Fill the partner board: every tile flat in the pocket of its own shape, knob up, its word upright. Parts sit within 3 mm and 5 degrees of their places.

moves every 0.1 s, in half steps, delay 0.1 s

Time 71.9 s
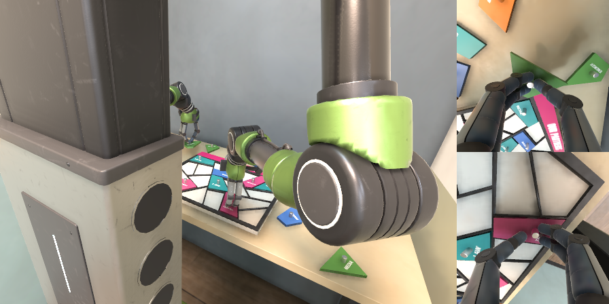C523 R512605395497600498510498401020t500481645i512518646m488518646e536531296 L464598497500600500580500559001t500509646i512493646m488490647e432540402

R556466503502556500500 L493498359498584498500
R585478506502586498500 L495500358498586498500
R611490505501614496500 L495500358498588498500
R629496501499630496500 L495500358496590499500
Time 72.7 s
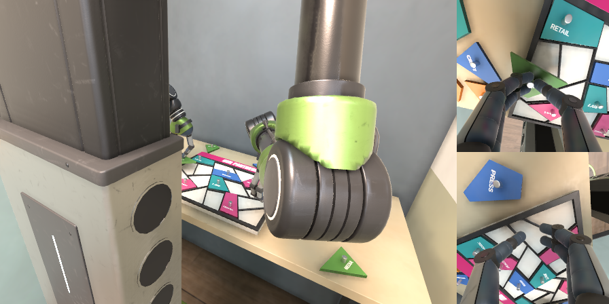C523 R540599395496600500423498436022t500480645i512519646m488519646e525533298 L462598453500600499595499469001t500509646i512493646m488490647e426540375

R605510475497608494500 L498514447498538500500
R579516478497582494500 L499514472
R548522486497550496500 L500514490
R525524491497526496500 L499512496498502500500
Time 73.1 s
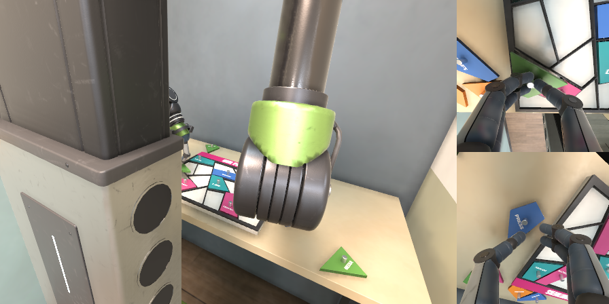C523 R558600392499600501400499494022t500480645i512519646m488519646e518536307 L462600442499600498583500445001t500509646i512493646m488490647e424539370

R507524497 L498510498
R502522498 L498506498
R500516500
R500510500
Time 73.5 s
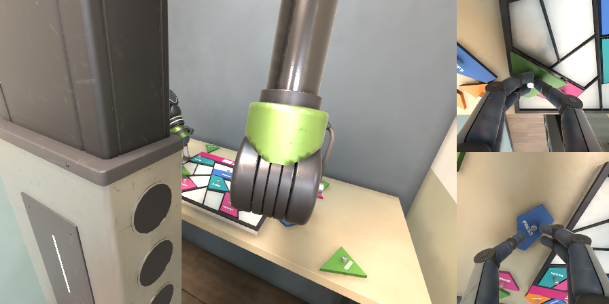C523 R561604391500600500400500506022t500480645i512519646m488519646e518537310 L462602442499600497583499444001t500509646i512493646m488490647e424539370

hold
R500502498
hold
hold
hold
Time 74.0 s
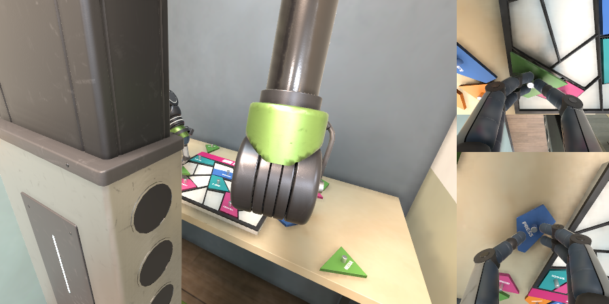C523 R561606391500600500400500506022t500480645i512519646m488519646e518537310 L462602442499600497583499444001t500509646i512493646m488490647e424539370

R500512498t500503500i500496500m500497500 L500506498
R499522496t500504500m500496500 L498514498
R499530496t500504500i500496500 L498518498498500498500
R497528496t500504500i500496500m500496500 L498518498
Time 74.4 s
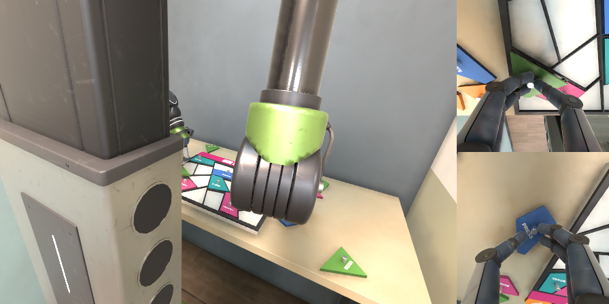C523 R561608390500600500400500506016t500483645i512516646m488516646e518537310 L462603441499600497583499444001t500509646i512493646m488490647e424539370

R498520498t500504500i500496500m500496500 L500518498
R498512498t500504500i500496500m500496500 L500516500
Rt500504500i500495500m500496500 L500512500
R500502498t500504500i500495500m500496500 L500508502
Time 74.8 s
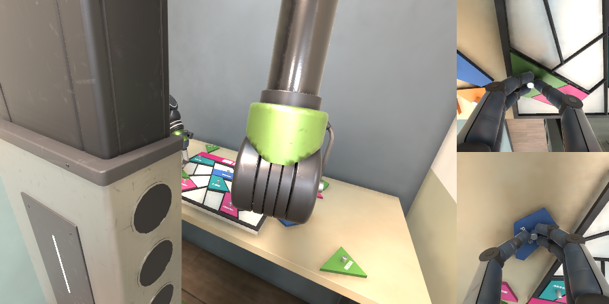C523 R561611390500600500400500506008t500487645i512512646m488512646e518537311 L461606441500600496583498444001t500509646i512493646m488490647e424539371

Rt500504500i500495500m500496500 L498506500
Rt500499500i500495500m500501500 L498504498
Rt500501500i500499500m500499500 L497504496
Rt500503499i500500499m500498499 L499504494
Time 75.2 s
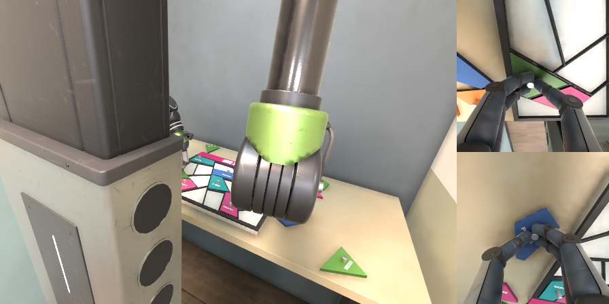C523 R561611390500600500400500506003t500489646i512507647m488510647e518537311 L461607442500600496583498444001t500509646i512493646m488490647e424539371

Rm500497499 L501502496
R500498500i500499499 L504502497
R500490500 L502502498
R500478500 L500502500
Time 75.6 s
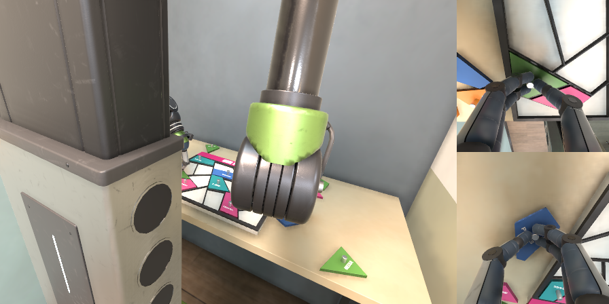C523 R561611390500600500400500506002t500490645i512508646m488510647e518537311 L462607441500600496583498444000t500509646i512493646m488491647e424539371

R500464498m500497499
R500456498
R500464500
L498502498
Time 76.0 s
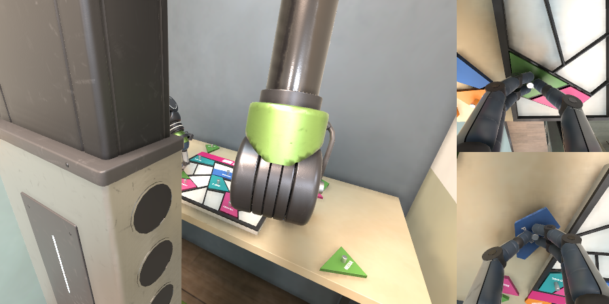C523 R561606390500600500400500506002t500490645i512508646m488510647e518537310 L462607441500600496583498444000t500509646i512493646m488491647e424539371

hold
hold
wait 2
R498488498 Lt500498499m500502499
R492478502500504502500 Lt500501499i500499500m500500499
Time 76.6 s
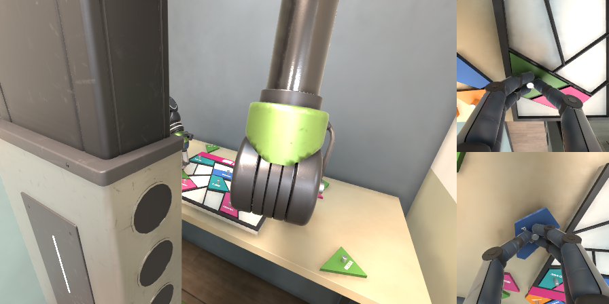C523 R561604390500600500400500506002t500490645i512508646m488510647e518536310 L461607441500600496583498444000t500509646i512493646m488491647e424539371

R478466514500512500500 L500500498t500506500i500493500m500494500
R457462531502522500500 L500496498t500510500i500489500m500491500
R427462553510538498500 L500482500i500488500m500491500
R400464572522554500500 L496470501500498500500t500506500i500491501m500494500
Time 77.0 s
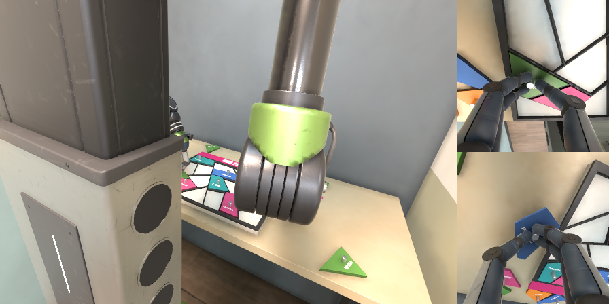C523 R558600392500600500401500511002t500490645i512508646m488510647e520537310 L461607441500600496583498444009t500514645i512489646m488487647e424539371

R380460585544568504500 L487460505500494500500i500496500
R369452589563576508500 L471458510502486500500m500499500
R365450590570582523500 L439466524502472500500
R363454592567586538500 L407478536502456500500
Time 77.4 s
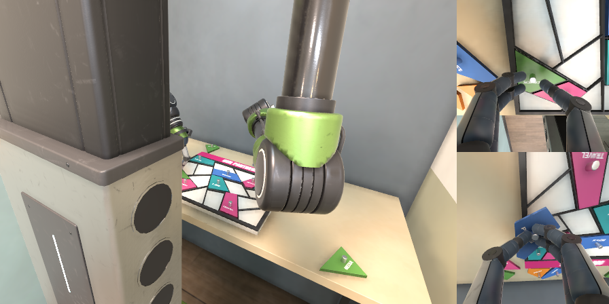C523 R541594405503598520410494542001t500490645i512508646m488510647e527538316 L460602442500600496585498447021t500520645i512481646m488481647e424539370

R365464594552588555500 L378490544502444500500
R364474598533588567500 L361496548502436502500
R365484600516588572500 L350500546502434502500
R363490602500590575500 L345502542503434504500
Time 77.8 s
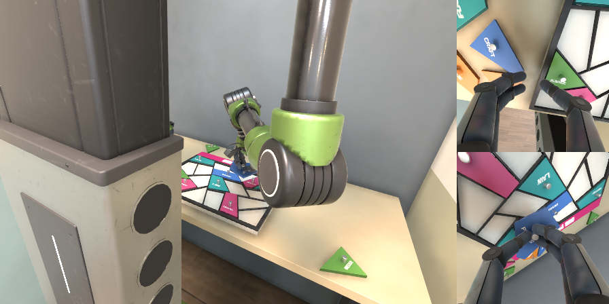C523 R519587421498587550444458571001t500490645i512508646m488510647e529540322 L443599449502600497596498471022t500520645i512481646m488481647e430539369

R363496602486594574500 L348502536503438504500
R365502602473596570500 L357504528503442504500
R369512601457598559500 L379508519503454504500
R374524596442598546500 L409516514501466504500
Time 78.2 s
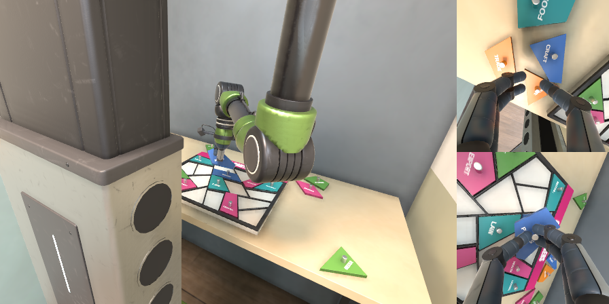C523 R497587438490586551505450586001t500490645i512508646m488510647e525540342 L419600455502600499600498506022t500520645i512481646m488481647e434540375

R390534585434590527500 L444520507501480504500
R406540571432578509500 L472520503
R422542560436568498500 L490518500
R436540549446556492500 L498516498
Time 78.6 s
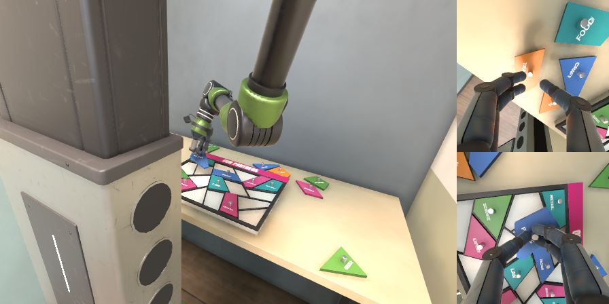C523 R478592452493597524556483581001t500490645i512508646m488510647e516534369 L407603457501600500598499521022t500520645i512481646m488481647e434540380

R452536536458544492500 L499516496
R471526520475528495500 L502512498
R487518507 L502508498
R496512499 L502504498
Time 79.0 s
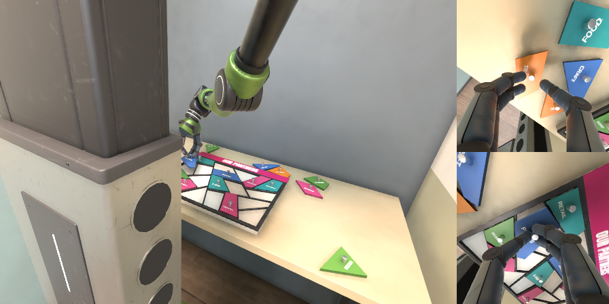C523 R470599458501600498576500565001t500490645i512508646m488510647e508521391 L407605457500600500598500522022t500520645i512481646m488481647e434540380

R500510498
R502506498
R502504500
hold
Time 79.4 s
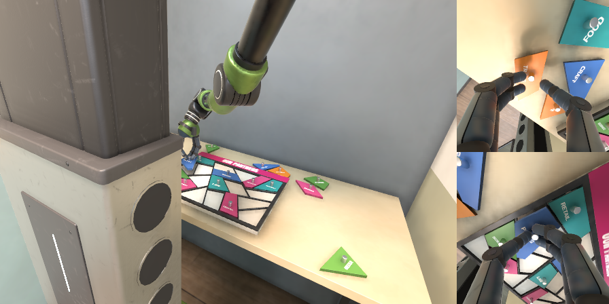C523 R469601459501600497577501564001t500490645i512508646m488510647e507519393 L407606457500600500598500522022t500520645i512481646m488481647e434540380

hold
hold
hold
hold
R501498496 L501498496
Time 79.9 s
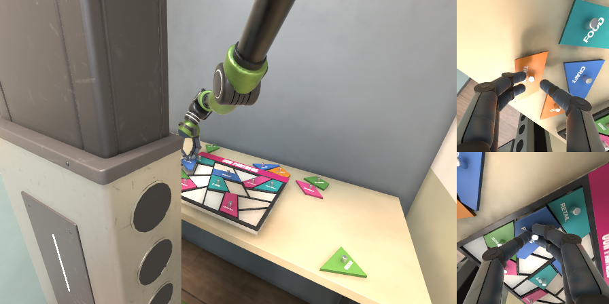C523 R469601459501600497577501564001t500490645i512508646m488510647e507519393 L407606457500600500598500522022t500520645i512481646m488481647e434540380

L503498495
R501498496
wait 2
R501506496 L500510498t500499500m500501500
R501512496500502498500 L500520498t500495500i500504500m500505500
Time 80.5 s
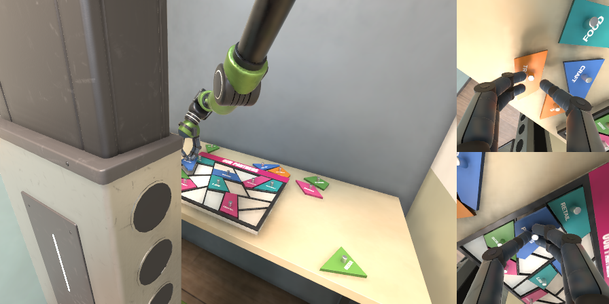C523 R469601459501600497577501564001t500490645i512508646m488510647e508519393 L407606457500600500598500522022t500520645i512481646m488481647e434540380

R501518496 L500526498
R501518496 L500524498t500495500m500505500
R501518496500500498500 L500518498t500495500i500504500m500505500
R499516496 L502510498t500495500i500504500m500505500
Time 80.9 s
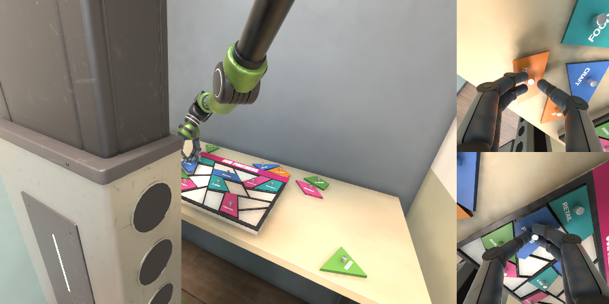C523 R469604458502600497577501563001t500490645i512508646m488510647e507518394 L407610457500600500598500522013t500515645i512484646m488486647e434540380

R500512498 L502504498t500495500m500505500
R500508500 Lt500495500i500504500m500505500
R500504498 Lt500495500i500504500m500505500
R499504496 Lt500501500i500499500m500505500
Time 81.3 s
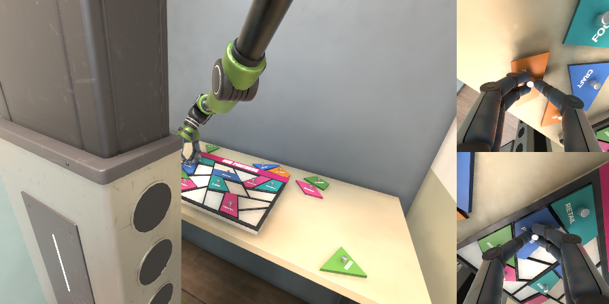C523 R469606458503600497577500563001t500490645i512507646m488510646e506516396 L407611457500600500598500522004t500510646i512488646m488491647e434540380

R499502494 Lt500498499i500501499m500501499
R501502494 Li500502499
R503500495 Lt500495498i500504499m500500499
R506500497 Lt500496499m500501500
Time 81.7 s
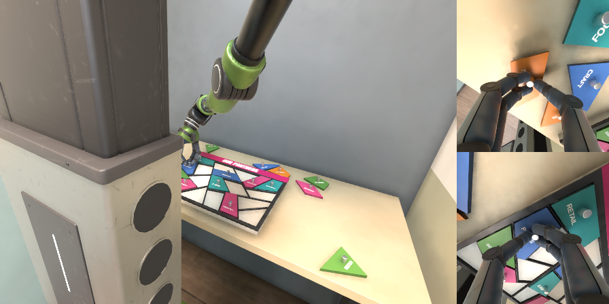C523 R469607458503600497577500563001t500490645i512508646m488510646e506516396 L407611457500600500598500522002t500509645i512488646m488493646e434540380

R504500497 L500488498
R502500498 L500478498
L502464498m500502499
L502456498
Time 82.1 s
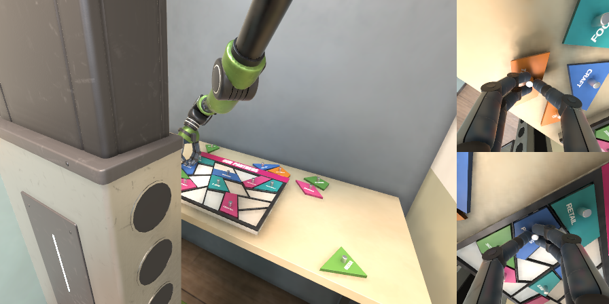C523 R469607458503600497577500563001t500490645i512507646m488509646e506516396 L407610457500600500598500522001t500508645i512488647m488493647e434540380

L502462498
hold
hold
hold
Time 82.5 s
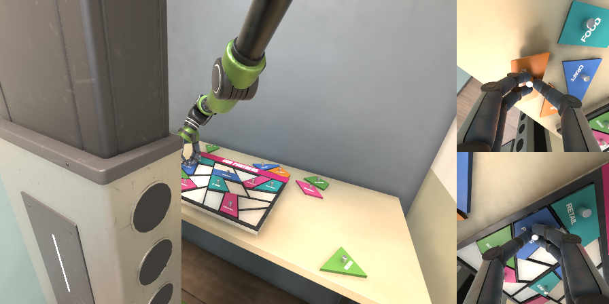C523 R469607458503600497577500563001t500490645i512507646m488509646e506516396 L407604457500600500598500522000t500508645i512488647m488493646e434540380

hold
Rt500501499i500500501m500499499 L502488498
Rt500501500i500499500m500499500 L504476499500502500500
R502498498t500498500i500502500m500502500 L515464503502512500500
R502494498t500497500i500504500m500503500 L528460507502526502500
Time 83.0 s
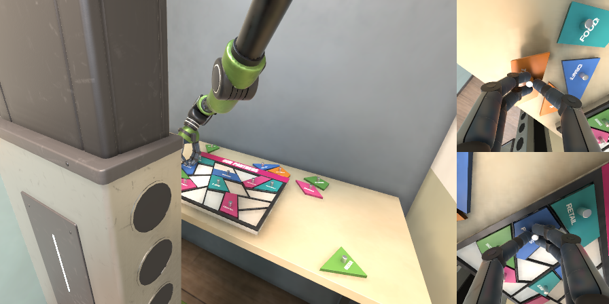C523 R469607458503600497577500563001t500490645i512507646m488510646e506516396 L407603457500600500598500521000t500508645i512488647m488493646e434540379

R502482498t500496500i500505500m500505500 L547464511509544502500
R504468497500498500500t500492500i500510500m500509500 L564470516515560505500
R515458495502490502500m500507500 L579472517526572507500
R535456493509478502500m500504500 L585470518534578510500
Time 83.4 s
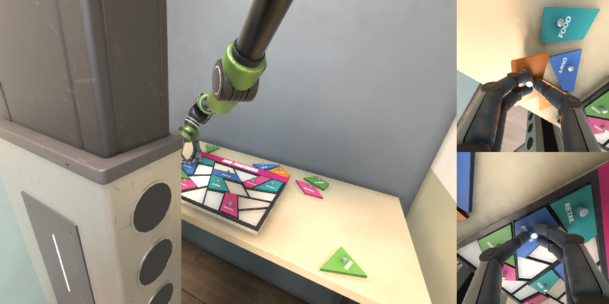C523 R469605458503600497577500563011t500486645i512512646m488514646e507517395 L413597459499600504600501502000t500508645i512488647m488493646e433540379

R574462492525456505500 L589468517539582511500
R609468487544434506500 L589470515541586512500
R643476482557416499500 L593472515540590515500
R663480480563404488500 L594474512538592517500
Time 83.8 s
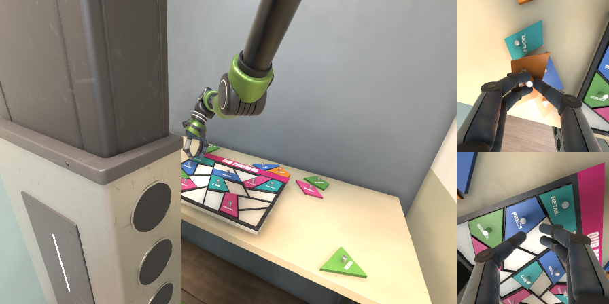C523 R478599458500600508563494577020t500481645i512518646m488518646e513526385 L427593463499597524591511459000t500508645i512488647m488493646e433539373

R673486480552400474500 L596476512534596520500
R678490484537400458500 L596480510533600524500m500500501
R679494486519402449500 L596484510530606529500
R679498487505404444500 L595486508529610533500
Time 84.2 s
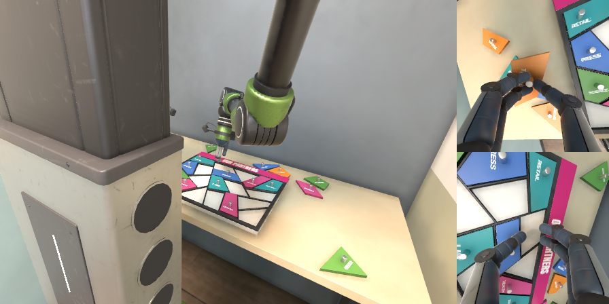C523 R505596456496593537514464592021t500481645i512518646m488518646e522535366 L442589466506591542556532424000t500508645i512488647m488493646e429539370

R679502489487404445500 L595490506528614537500
R680506491470402451500 L594492502526616542500
R680510491452400463500 L591496498526620548500
R682514493438398475500 L589496497524622550500
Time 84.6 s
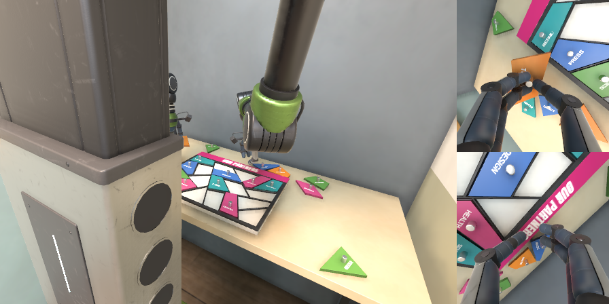C523 R534597455502593536456469584021t500481645i512518646m488518646e526536364 L458587468517585549494550414000t500508645i512488647m488493647e424539373

R682512493442396485500 L585500496523622553500m500501499
R684508493455392490500 L582504494519622555500
R683504489472390493500 L577510495511622557500
R682500485487390494500 L572516492503622558500
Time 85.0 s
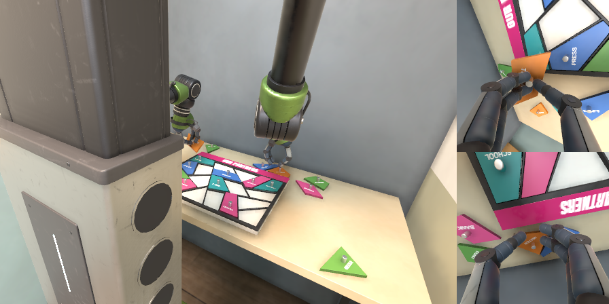C523 R562599454500600507414496550021t500481645i512518646m488518646e533532374 L472587468525586545430548448000t500508645i512488647m488493647e423540379

R680500485495390495500 L568522493491622559500
R673500487499392496500 L564530494481622559500
R647508490499408496500 L562536496474622556500
R617514493501428496500 L560538496470624553500
